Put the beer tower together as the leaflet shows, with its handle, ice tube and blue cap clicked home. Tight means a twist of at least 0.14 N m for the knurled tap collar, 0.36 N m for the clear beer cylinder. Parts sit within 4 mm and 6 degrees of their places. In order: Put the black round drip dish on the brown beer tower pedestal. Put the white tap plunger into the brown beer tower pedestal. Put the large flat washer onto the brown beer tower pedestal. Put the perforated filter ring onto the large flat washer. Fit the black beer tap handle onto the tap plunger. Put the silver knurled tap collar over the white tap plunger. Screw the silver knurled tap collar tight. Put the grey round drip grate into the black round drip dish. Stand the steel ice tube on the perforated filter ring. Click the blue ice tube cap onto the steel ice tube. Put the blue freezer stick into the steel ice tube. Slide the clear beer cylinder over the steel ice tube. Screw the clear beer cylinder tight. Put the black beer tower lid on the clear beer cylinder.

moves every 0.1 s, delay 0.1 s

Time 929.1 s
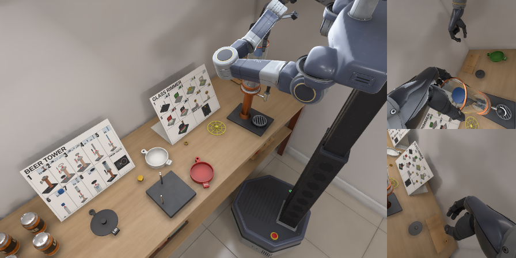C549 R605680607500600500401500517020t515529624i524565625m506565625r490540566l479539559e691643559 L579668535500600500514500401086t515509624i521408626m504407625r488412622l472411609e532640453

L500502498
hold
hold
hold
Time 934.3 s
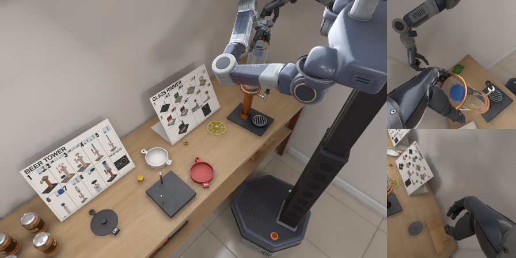C549 R604680607500600500401500517020t515529624i524565625m506565625r490540566l479539559e691643559 L578670534500600499432500427096t515513623i521391623m504392625r488395621l473399604e531646450

L502499499500451500500i500502501l499496498
L501499498500450500500
L500499499500449500500
L501499499500448500500e517484529
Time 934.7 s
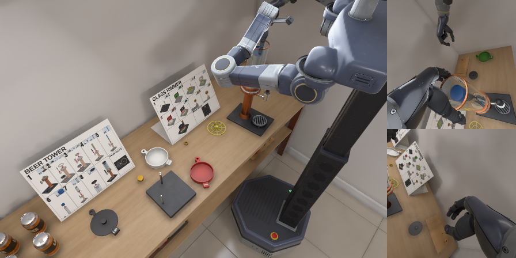C549 R605680607500600500401500517020t515529624i524565625m506565625r490540566l479539559e691643559 L579670534500600500500500400096t515514622i521392623m504391624r488392621l472394601e531646451

L501499498500455500500t500494502i500506502m500507501r500507501l500506503e519482529
L500499498500473501500t500488502i500511502m500513501r500512501l501510505
Lr500512501l501510505
L500500498499500500500i500507501m500511500r500510500l500505502
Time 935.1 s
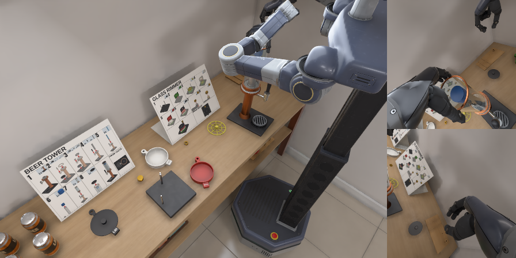C549 R605680607500600500401500517020t515529624i524565625m506565625r490540566l479539559e691643559 L579670534500600501558500419096t515509624i521398625m504398625r488398622l472401605e538641461

L499499498500511500500t500500501i500501500m500505500r500504500
L500500498500530500500t500495501i500503501m499500500r500504500l499500500
L501500497500545500500t499488502i500505501m500499500e480508472
L501500497500550500500t499482501i500507501m500501500
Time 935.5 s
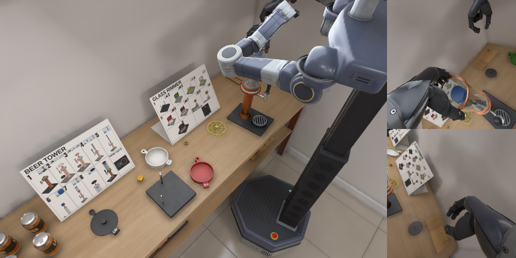C549 R605680607500600500401500517020t515529624i524565625m506565625r490540566l479539559e691643559 L579670534500600500541500409088t516507624i521402625m504405625r488407622l473410609e535642457

L501500498500550500500i500509501m501504500
L501500499500550499500t499487501i500511502
L501499499500549499500m501506500
L501499498500549500500
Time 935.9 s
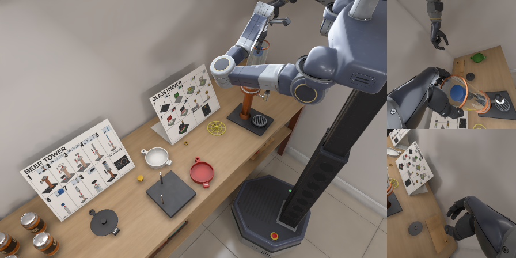C549 R604680607500600500401500517020t515529624i524565625m506565625r490540566l479539559e691643559 L579670534500600500467500406084t515501625i521401625m504403625r488408622l473410609e530646448

L501500497500550500500
L501500497501551500500e516491526
L501499497501548500500
L501499497500530500500
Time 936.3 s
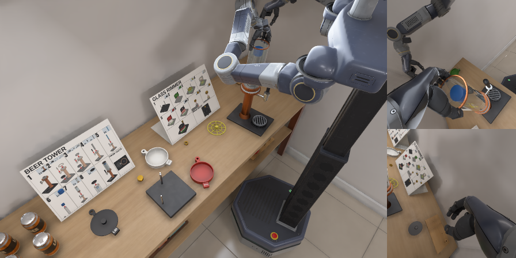C549 R605680607500600500401500517020t515529624i524565625m506565625r490540566l479539559e691643559 L579670534500600500411500454084t514502624i521401625m504403625r488408622l473409609e535646456

hold
L500499496t503487501i499510501
L500499496501500500500
hold
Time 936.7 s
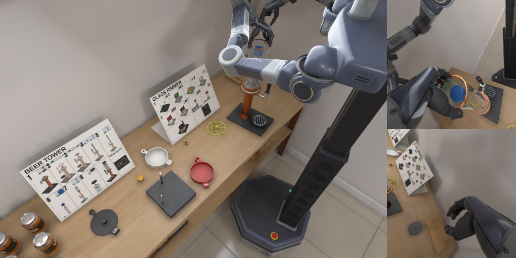C549 R605680607500600500401500517020t515529624i524565625m506565625r490540566l479539559e691643559 L579670534501600500402501479084t513502624i521402625m504403625r488408622l473409609e538643461

hold
L501499497500500500500
hold
hold
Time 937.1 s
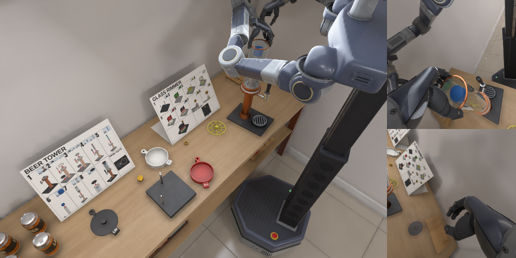C549 R605680607500600500401500517020t515529624i524565625m506565625r490540566l479539559e691643559 L579670534501600500402501480084t513502624i521402625m504404625r488408622l473409609e539644461

hold
L500499497500501501500t503489501i500508501m500504500
L499499496500503501500t501495501i500503501m500502500l500499500
L499499496501500501500t500501500i500499500m500499500r500499500
L500499496501493500500t500502500i500499500m501498500r500498500l500498499
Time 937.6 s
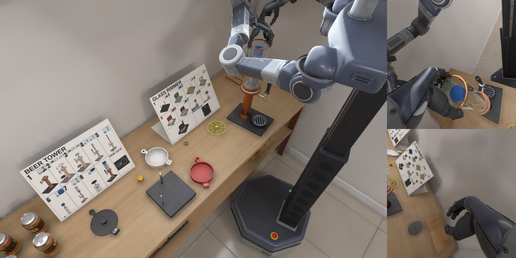C549 R605680607500600500401500517020t515529624i524565625m506565625r490540566l479539559e691643559 L579670534501600500402501482085t514502624i520401625m503403625r488408622l472408608e539643462

L499499496500475500500t500503500i500498500m501497500r500496500l500497499
L499499497500457501500t501504500i500497500m500496500r500495500l500496498
L499500498500450501500t501509498i500492498m500490499r500490499l500488494e482508473
L500500499501450500500t501509498i500492498m500490499r500489499l500492496
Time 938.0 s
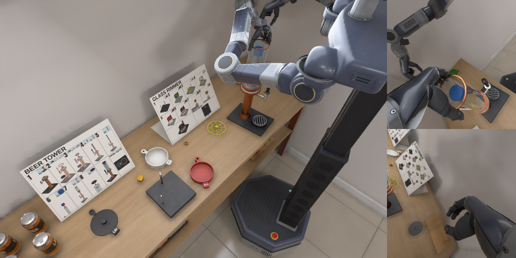C549 R605680607500600500401500517020t515529624i524565625m506565625r490540566l479539559e691643559 L579670534500600499419499441095t513507624i521396624m504398625r488404622l473405607e534647455

L501500500501451499500t501506498i500493497m500493499r500490499l500492496e494505488
L502499500500451499500i500498499m500499500r500493499l500496497e501505499
L501498499500450500500t501500500i500502501l499496497
L501499498500449500500
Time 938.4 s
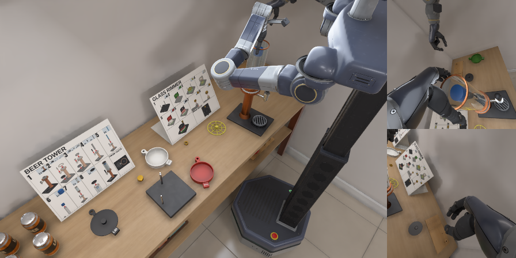C549 R604680607500600500401500517020t515529624i524565625m506565625r490540566l479539559e691643559 L578670534500600499482499402096t515514622i521389622m504390624r488392621l473397603e531649449

L502499498500449500500
L501499498500450501500t500498501i500505502m500503501r500502501l499502501e519481531
L501499498500464501500t500490502i500512502m500512501r500511501l500509505
L500499499500483501500t500488502i500513502m500513501r500512501l500505503
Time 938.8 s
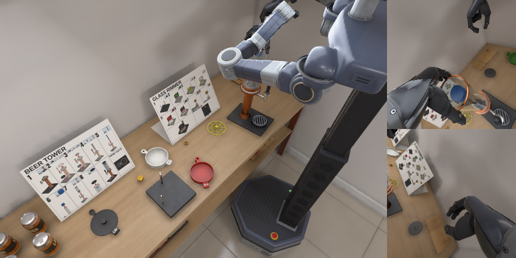C549 R605680607500600500401500517020t515529624i524565625m506565625r490540566l479539559e691643559 L579670534500600501553500415096t515514622i521394624m504393625r488392621l472400604e536644458

L500500498500496500500m500512500r500512500l500505502
L500499497500504500500t500498500i500498500m500505500r500505500
L500499497499521500500m500505500r500505500
L500500498499540500500t499492501i500505501m500501500r500504500l499500500e480506474
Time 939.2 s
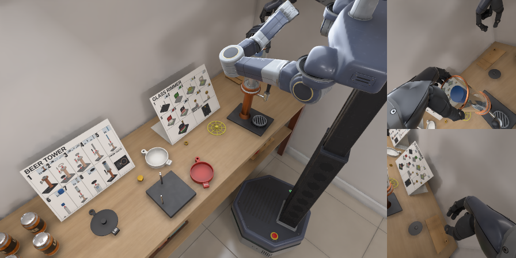C549 R605680607500600500401500517020t515529624i524565625m506565625r490540566l479539559e691643559 L579670534500600500554500416088t516506624i521401625m504404625r488405621l473409608e538643461

L501500498500549500500t498487502i500511501
L501500497501552500500t498483502m501503500
L501500497501552499500m501505500
L501499498500550499500t500487501m501506500
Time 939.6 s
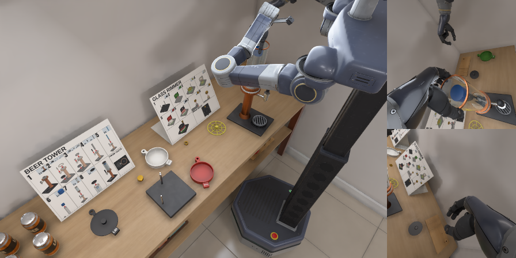C549 R604680607500600500401500517020t515529624i524565625m506565625r490540566l479539559e691643559 L578670534500600500484500401085t515502625i522401625m503403625r488409621l472410609e531646450

L501499498500549500500i499511502m501507500
L501500497501550499500e508498514
L501500497501551499500
L501499496500551500500t501489501
